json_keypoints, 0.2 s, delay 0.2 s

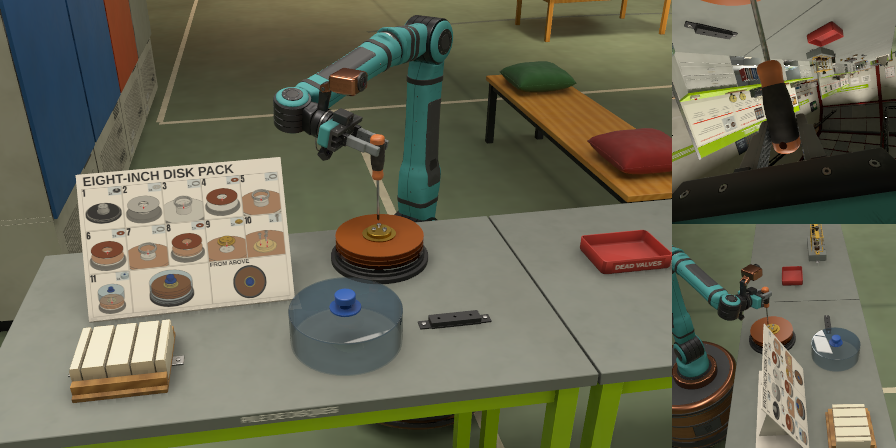R 570 -42 269, 32 92 -23, -94 33 0, 33. Base. Camera 1937 138 814, -87 -18 -47, -18 98 -3
{"arm": {"points": [530.8, -151.7, 296.8, 594.5, -50.4, 268.9, 545.0, -32.8, 269.2]}, "base": [0.0, 0.0, 0.000]}

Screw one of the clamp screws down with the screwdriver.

{"arm": {"points": [530.8, -149.9, 295.3, 580.0, -43.4, 267.6, 559.8, -36.3, 267.5]}, "base": [-0.1, -0.1, 0.000]}
